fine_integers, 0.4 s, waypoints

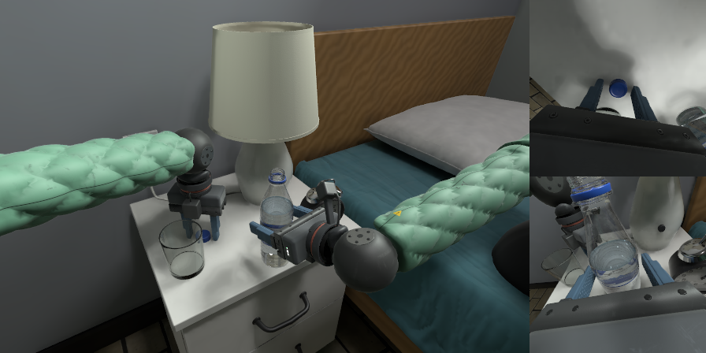R 687 -175 102, 96 2 -27, 2 -100 0, 80. L 826 -81 15, 0 0 -100, -71 -70 0, 50. Camera 333 112 484, 68 -51 -53, -60 -80 0
68746,-17503,10186,-25002,-284,-18867,8011,82614,-8063,1522,28977,-12077,-19,4958

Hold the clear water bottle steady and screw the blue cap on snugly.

68732,-17499,10184,-25028,-287,-18838,8011,82583,-8099,1577,28985,-12079,-59,48
